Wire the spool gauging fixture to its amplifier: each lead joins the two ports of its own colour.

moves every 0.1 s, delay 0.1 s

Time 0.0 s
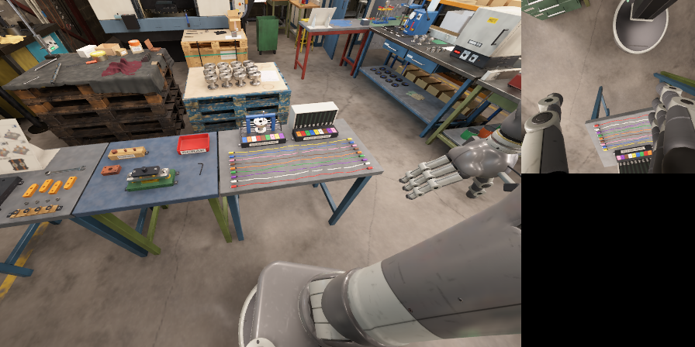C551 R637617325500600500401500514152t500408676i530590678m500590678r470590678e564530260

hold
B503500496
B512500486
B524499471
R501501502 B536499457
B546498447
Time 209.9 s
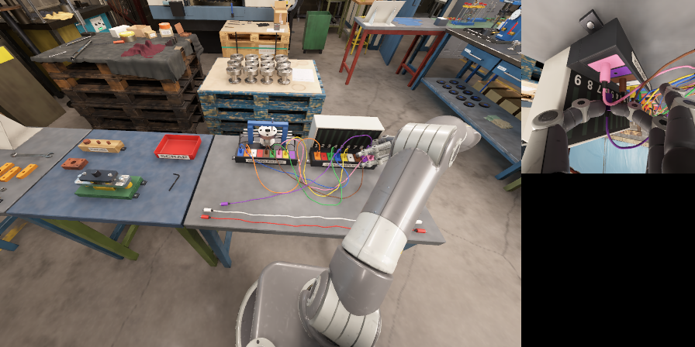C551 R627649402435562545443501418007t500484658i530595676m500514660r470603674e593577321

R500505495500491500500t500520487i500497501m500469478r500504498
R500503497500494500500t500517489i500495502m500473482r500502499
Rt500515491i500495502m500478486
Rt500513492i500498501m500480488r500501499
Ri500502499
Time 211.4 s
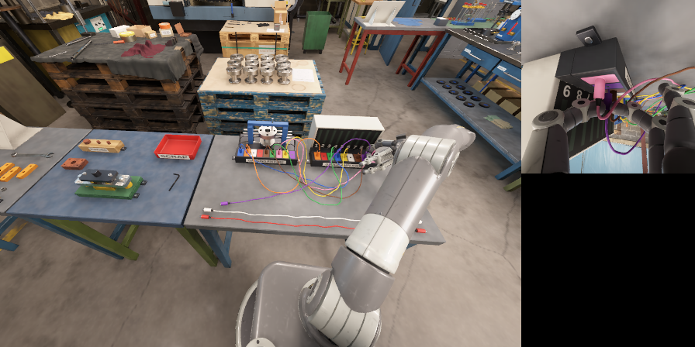C551 R626655400430562536455501411007t500483659i530593677m500513661r470608671e597582322

R500503499
R500503499
R500503500t500514491m500479486
R501503500t500517490m500475484
R501503499t500519488m500472480
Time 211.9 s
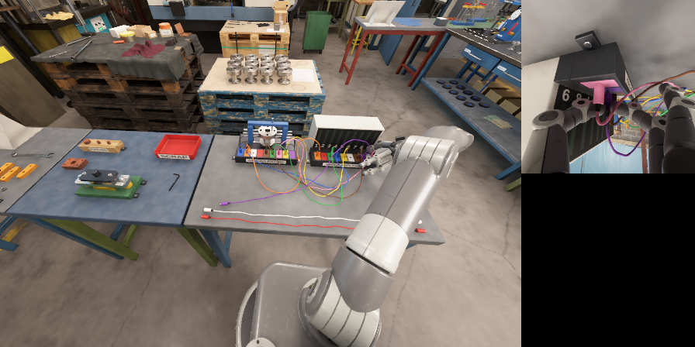C551 R627656400430562536455501411007t500484659i530594677m500513661r470608671e597583323

Rt500521486m500469477
Rt500523484m500466474
Rt500525482m500463470
hold
hold
R500503500
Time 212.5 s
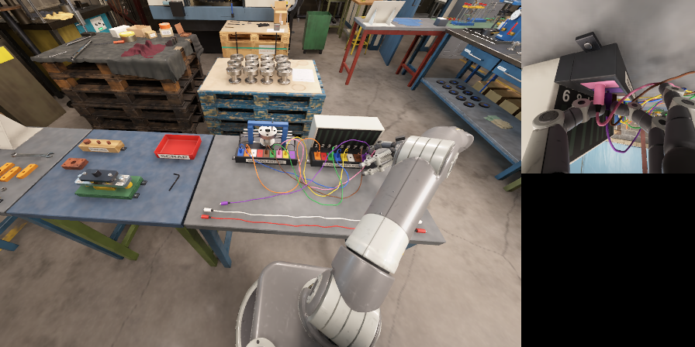C551 R627656400430562536455501411007t500484659i530594677m500514661r470608671e597583322

R500504500
R500505499
R500506499
R500506500
R500507500
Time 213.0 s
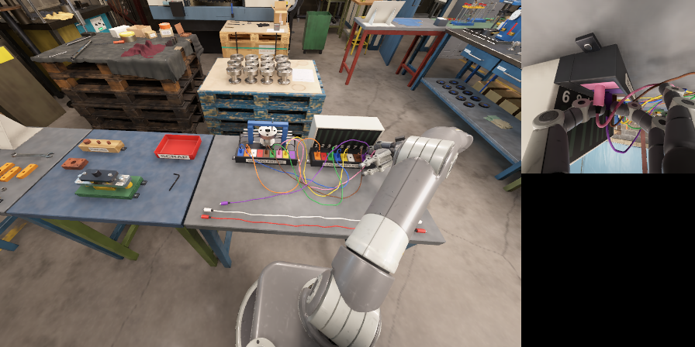C551 R627657401430562536455501411007t500484659i530594677m500514661r470608671e597583323

R500508499
hold
R500506500
hold
hold
R500506499
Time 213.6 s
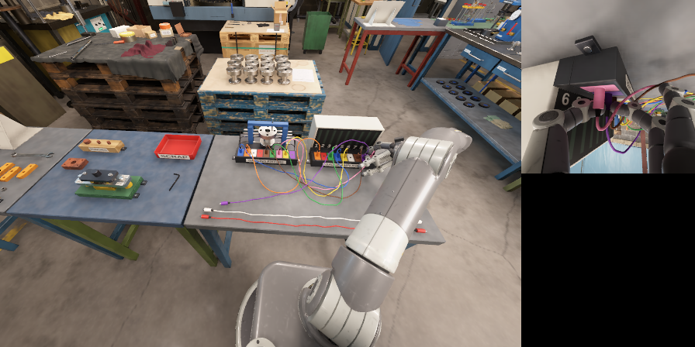C551 R627658401430562536455501411007t500484659i530594677m500514661r470608671e597584323

R500505499t500523484i500503498m500466474r500502499
R500504499t500513491i500515492m500480486r500505496
R500503500t500500497i500517491m500498496r500514489
Rt500496499i500521487m500505499
R500502499t500495499i500515489m500506499
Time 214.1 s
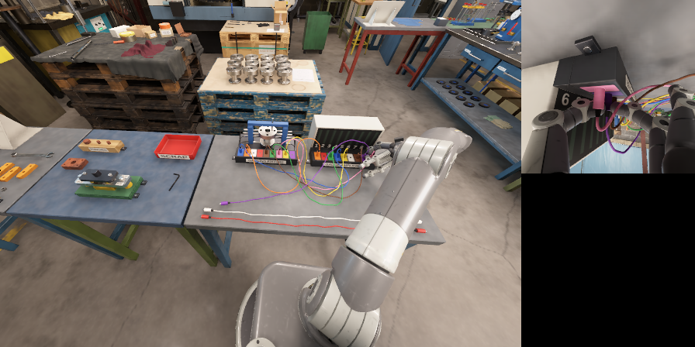C551 R627658400430562536455501411008t500483658i530612667m500514659r470615665e597584323

R501499499t500495500i500510492m500506501
R502494499t500496500i500505495m500504501r500505496
R504489498i500505496m500503501r500505496
R505483497m500501500r500505496
R505477497m500499500r500504496
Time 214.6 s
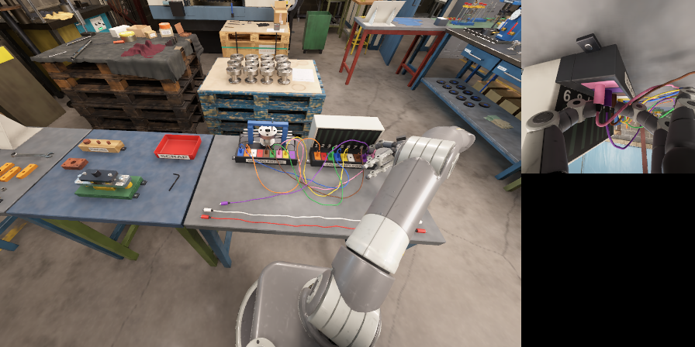C551 R628655400430562536455501411020t500477658i530620661m500521660r470621660e598583322

R503471499t500501500i500505496m500498500
R501465500t500505498i500502498m500494497r500500499
R498457500t500509496i500498502m500488493r500494505
R496447502t500512494i500493506m500483490r500492506
R488445499t500499502i500502498m500504503r500503498
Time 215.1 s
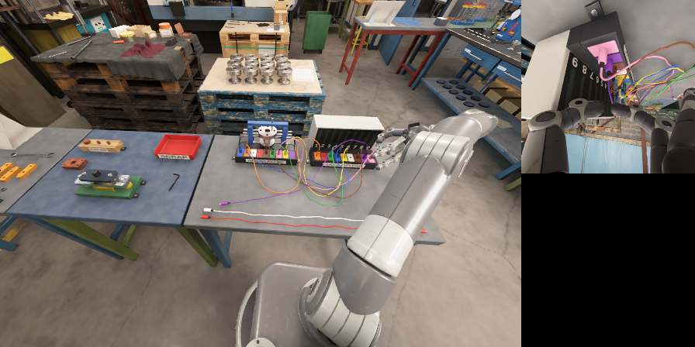C551 R628635399431562536454501411006t500482656i530622659m500512656r470620660e597577319

R475451494500498500500t500495503
R460466489499497499500
R448484485498496499500i500502498
R443497481498495499500
R442502480498495498500
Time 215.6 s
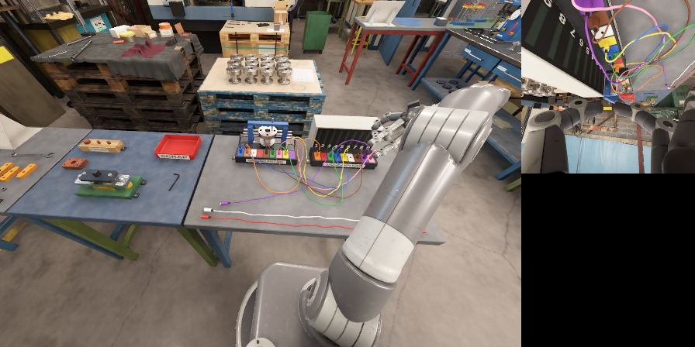C551 R606617393430564532459500409015t500480658i530625657m500518660r470625657e578554311

R442502480497495498500
R442502480497495498500
R443503480497495498500
R442503480497495498500
R442503480498495498500
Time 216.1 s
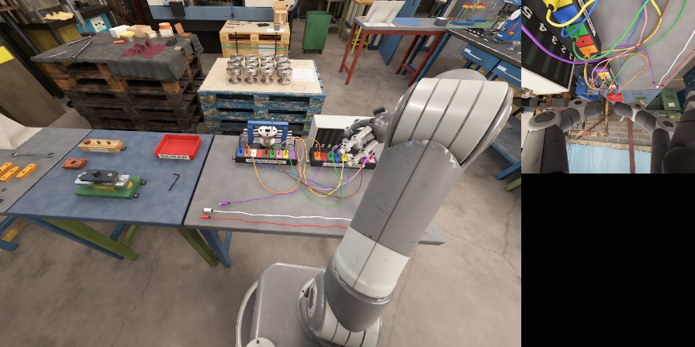C551 R574618382430567524466498406016t500480658i530625657m500518660r470625657e558539297

R442502480498495498500
R443502480497495498500
R443502481497495498500
R443502481498495498500
R443502481498495498500
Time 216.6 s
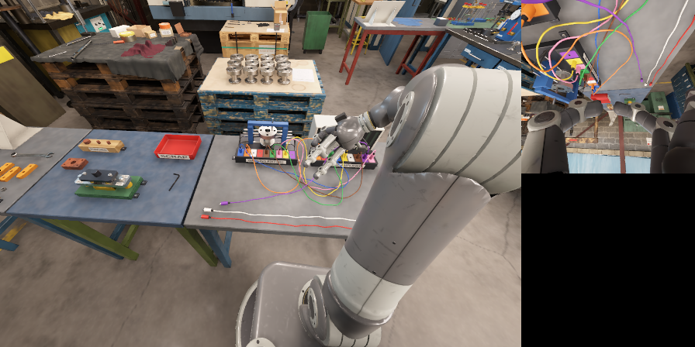C551 R542619371431571516474496404016t500480658i530625657m500519660r470625657e547531280

R442502480498495498500
R443502481498496498500
R443501480498496498500
R443501480498495498500
R443504481498495498500
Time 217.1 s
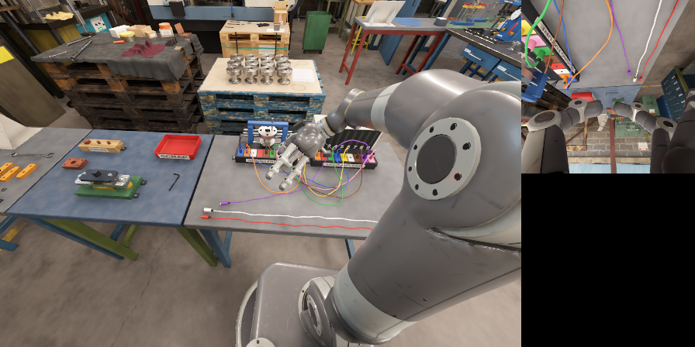C551 R513621361433574509481494402016t500480658i530625657m500519660r470625657e544528268

R443508481498496499500
R445515481498497499500
R448523482499497499500
R453532484499497499500
R458540486
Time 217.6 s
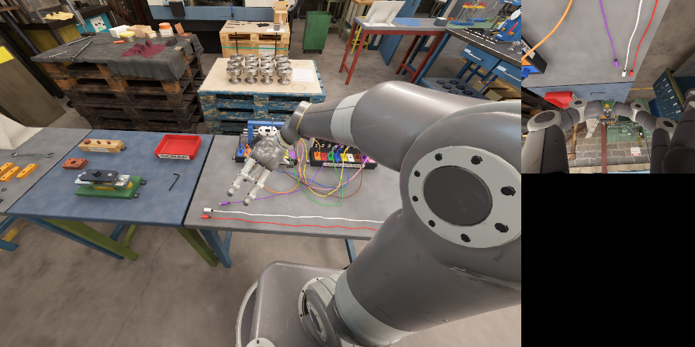C551 R480631350435576501488491401016t500480658i530625657m500519660r470625657e540528266

R465545488
R473547490
R480543493
R485535495500500500500
R490525496
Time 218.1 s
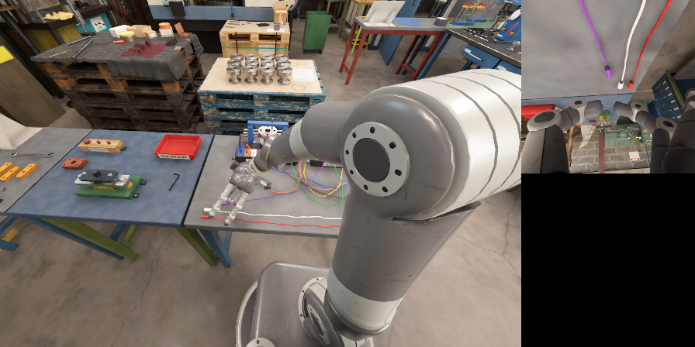C551 R466654344435576500489490401016t500480658i530625657m500519660r470625657e532531278

R494516498
R497508500
R499503500
hold
R501500500
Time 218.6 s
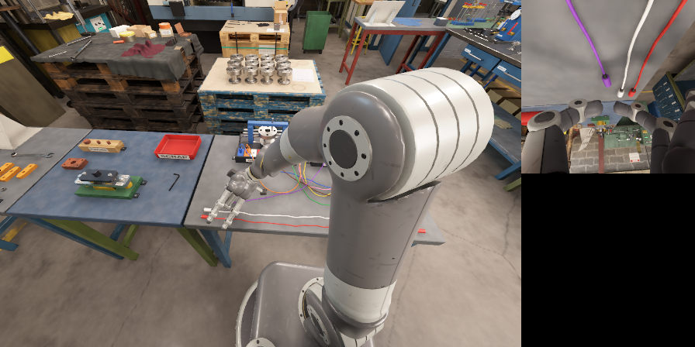C551 R464659344435576500488491401016t500480658i530625657m500519660r470625657e530532282

hold
R500502500500498500500
R500505500500495500500
R500509501499493500500
R500512502499491500500
R500514501499490500500
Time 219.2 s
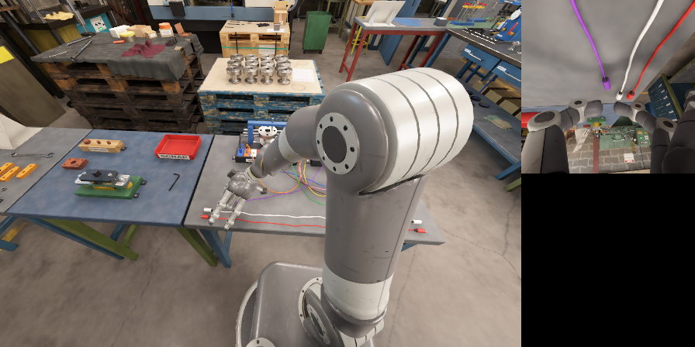C551 R464662344436576494497490401016t500480658i530625657m500519660r470625657e528535288

R500514501499490500500
R500514501499492500500
R500513500499495500500
R500511500
R500509500
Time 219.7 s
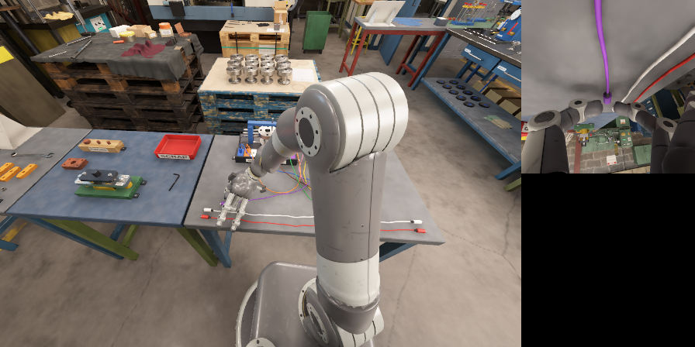C551 R464669344437576484511488401016t500480658i530625657m500519660r470625657e525539297

R500506500
R500504500
R501503499
hold
hold
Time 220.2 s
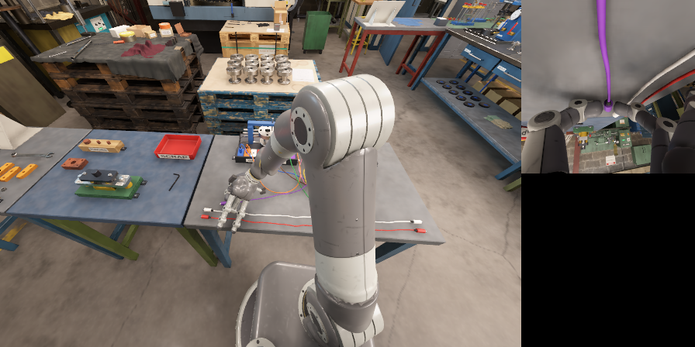C551 R464672344437576484511488401016t500480657i530625657m500519660r470625657e525540299

hold
Rt500506501m500495500
R500501500
Rm500495500
Rt500499500m500499499
Rt500507495i500496503m500485491r500498502
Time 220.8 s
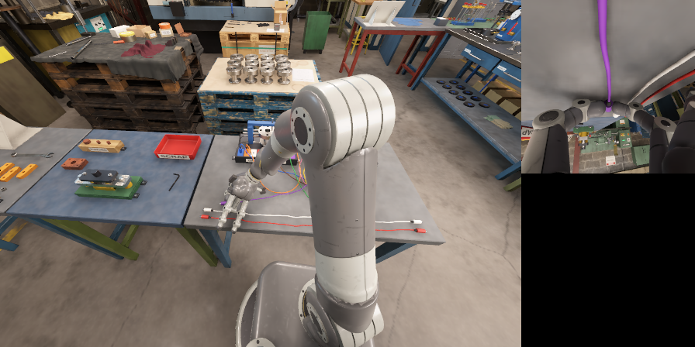C551 R464672344437576484511489401009t500484658i530625657m500516661r470625657e525540299

Rt500515489i500493506m500473481r500494505
Rt500522485i500492506m500466474r500491508
Rt500521485i500492506r500492507
Rt500522484i500492506m500465473r500492506
R500499499i500492505r500492506
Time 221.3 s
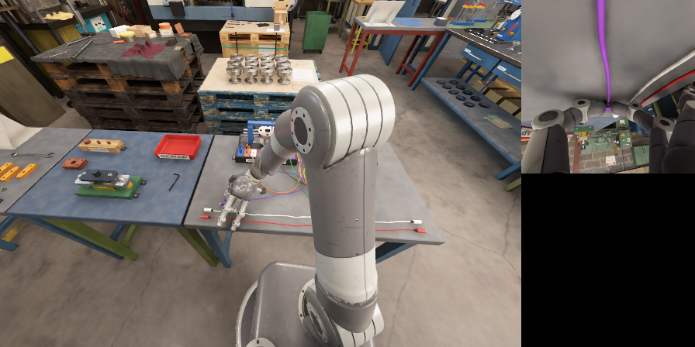C551 R464672344437576484511488401007t500484658i530616664m500515660r470614666e525540299

R501496500i500492505
R502491501t500523484i500492505r500498501
R504486501i500492505
R506482501i500492505
R507481500t500520486i500492505m500468477r500496503
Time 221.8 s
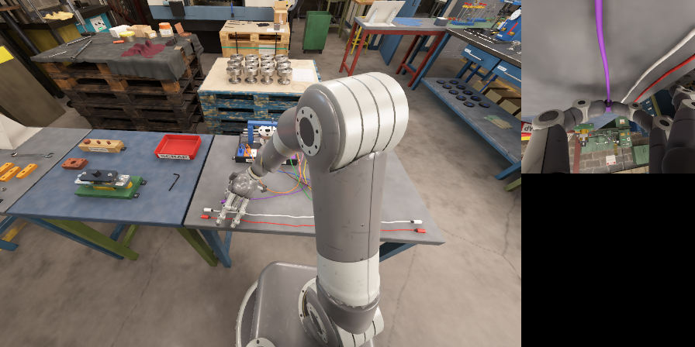C551 R465666344437576484511488401007t500484658i530605670m500515660r470608670e527538294

R507481501t500517488i500492504m500472481r500492505
R507485501t500514491i500491504m500477485r500492505
R505490501t500511493i500491504m500482489r500498501
R503495500
hold
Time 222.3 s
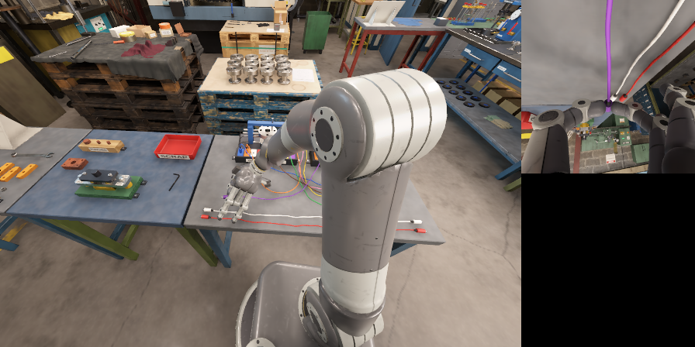C551 R468659345437576484511488401007t500484658i530593677m500514661r470601674e529535289

Ri500500501
hold
Ri500502499
R501497501500499499500
R504492504501499497500
R509484507503498494500
R513476510504497490500
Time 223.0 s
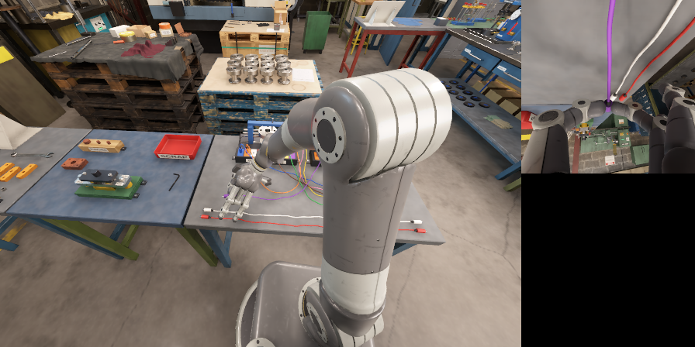C551 R470657346440578484512489401007t500484658i530594676m500514661r470602674e530534286

R517467513505496486500t500512492m500480487
R522458517506496483500t500514491m500477485
R526454520507495480500t500516489m500473482
R529454523508494478500t500519487m500470479
R531459528508494477500t500521485m500467475
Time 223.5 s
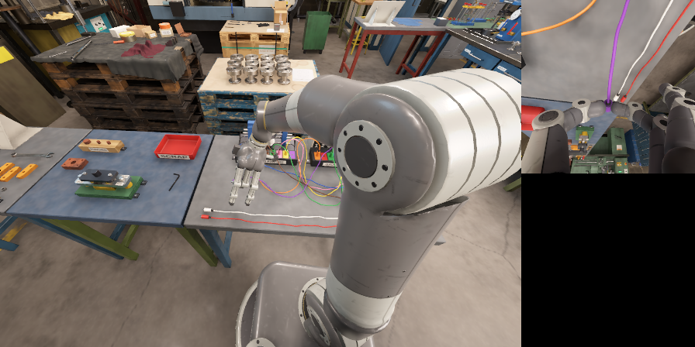C551 R482636355467594490518496402007t500484658i530594676m500514661r470602673e533530275

R532466531508494477500t500522483m500465472
R534475534508494477500
R535483538509494476500
R536489540509494476500
R537493542509494476500
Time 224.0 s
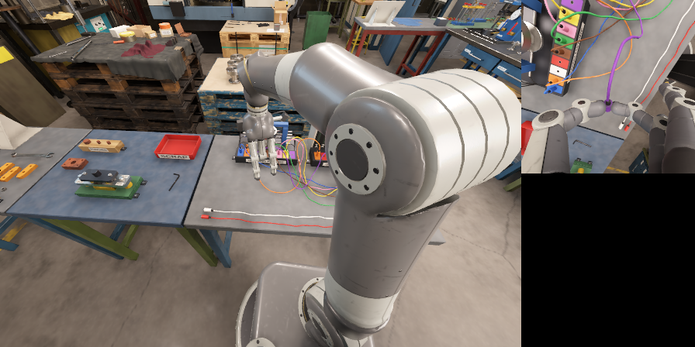C551 R500622371505600503527502404007t500484658i530594676m500514661r470602673e530531279

R538495543509494476500
R538496543509494476500
R538497542509494476500
R537498542509494476500
R537504541509494477500
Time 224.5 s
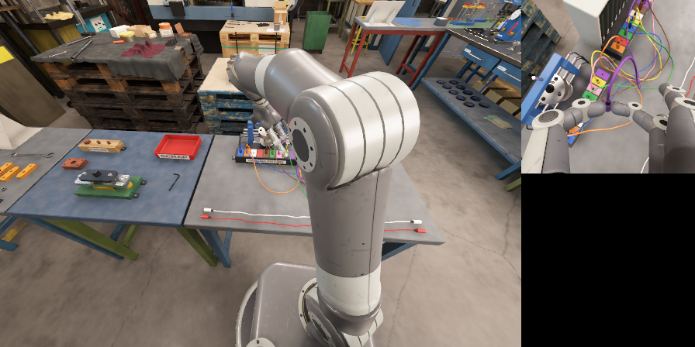C551 R524618397548585523540502408007t500484658i530594676m500514661r470602673e520538291

R536514540509494478500
R528522530507495483500e480516517
R514525515504497490500e475514509
R504525504e467514501
R502524502501499498500e463516498
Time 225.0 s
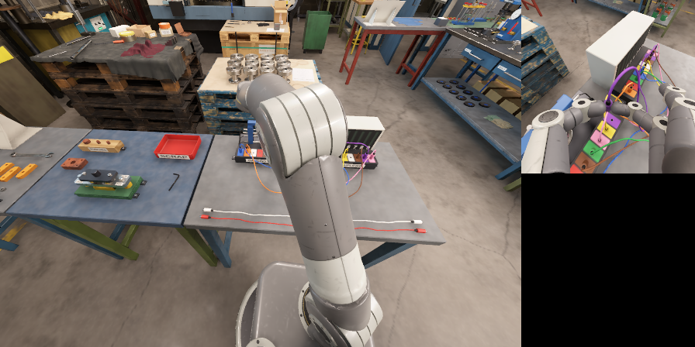C551 R538625412567565535546499411007t500484658i530594676m500514661r470602673e511544298

R502523502501499498500e466518499
R502527500501501498500e465522501
R500537496500504499500e459531505
R499541492500508500500t500521485i500499501m500467475e459536507
R498531489500511500500t500519487i500498501m500470479r500499500e471530507
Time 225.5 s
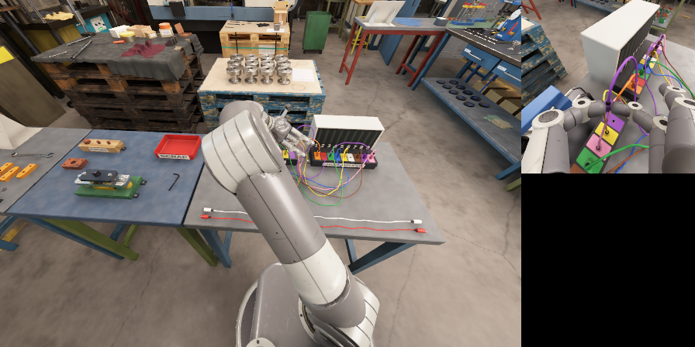C551 R539641412570563534545499411007t500484658i530594676m500514661r470602673e491556299

R499517489500511500500t500522485i500499500m500466474e484520506
R499508492500508500500t500524483m500463471e490513504
R499505495500504500500i500501499r500497501e494508502
Re497504500
Ri500501500r500496502
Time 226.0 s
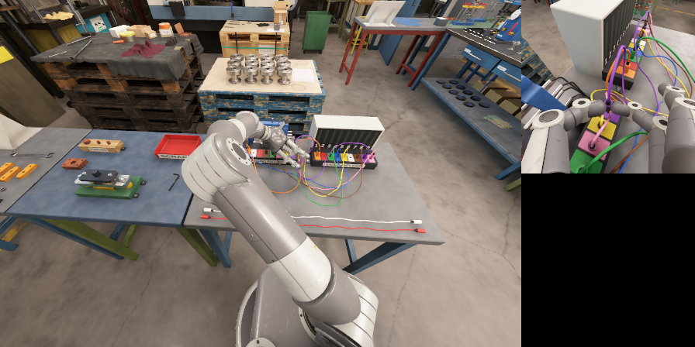C551 R538651407575563523530499405007t500484659i530593676m500514661r470599674e481567301

Rt500521486i500498501m500467476r500494502
Rt500518488i500495502m500471480r500493503
R500500500t500515491i500494503m500476485r500493503
R501502500t500513492i500498501m500479487
R501505499500501500500i500502500r500499500e493507500
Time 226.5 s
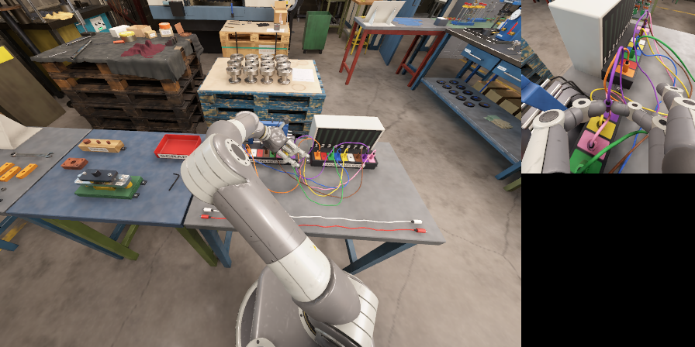C551 R538651407575563523530499405007t500484659i530589678m500514662r470591678e481567301

R500507499i500504498r500502499e490510500
R500506499500500499500e491510499
R500506499i500502499r500503499e493508499
R501505500t500514491i500502499m500478486r500503499e494507499
R500504500t500513492m500479487e494507499
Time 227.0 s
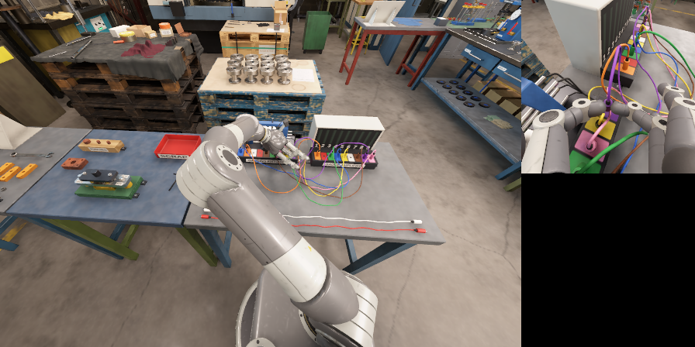C551 R539654407575562522529499404007t500484659i530593677m500514662r470592677e477571301

R500504500e494508499
R500504499t500514491m500478486e494507499
R499504499t500517490i500501500m500474483e494507499
R499504499t500519488m500471480e494507499
Rt500521485m500468476e494507499
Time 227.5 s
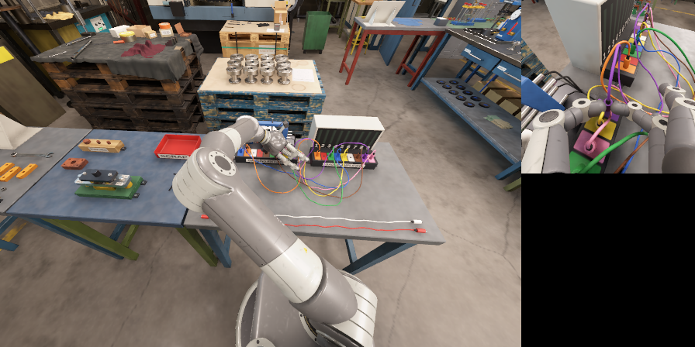C551 R538655407575562523529500404007t500484659i530595676m500514661r470594677e473575301

R499504499t500523484m500465473
Rt500525482m500463470
hold
hold
R500505499
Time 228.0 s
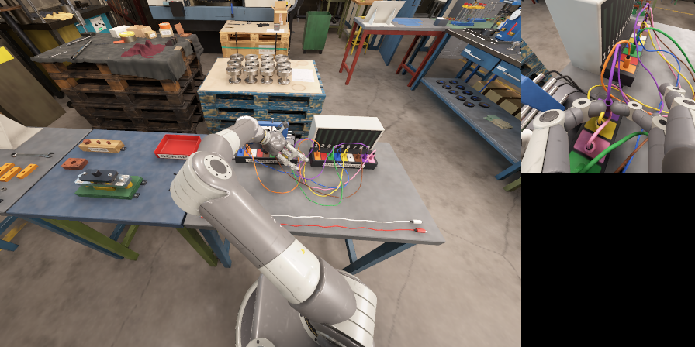C551 R538655407575562523529500404007t500484659i530595676m500514661r470594677e472577301

Re496506500
R500506499
R499507499e494509499
R500507499e493511499
R500508499e494510500
